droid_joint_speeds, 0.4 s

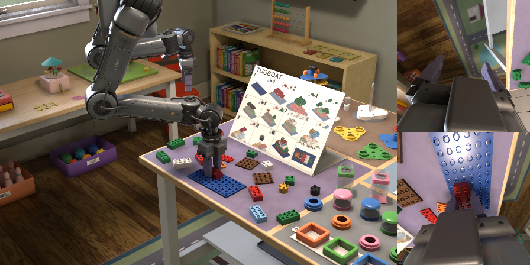R joints -31 -1 -6 112 24 -80 38, 236 -235 24, 0 0 -100, -84 -54 0, 31. L joints -33 -2 9 131 19 -99 -27, 233 315 139, 0 0 -100, 0 -100 0, 94. Torso joints 623. Base. Camera -49 -1819 952, 14 89 -44, 99 -17 -3

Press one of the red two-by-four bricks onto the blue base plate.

[0.00, 0.00, 0.00, 0.00, 0.00, 0.00, 0.00, 0.51, 0.00, 0.00, 0.00, 0.00, 0.00, 0.00, 0.00, 0.00, 0.001, 0.000, 0.000, 0.000]
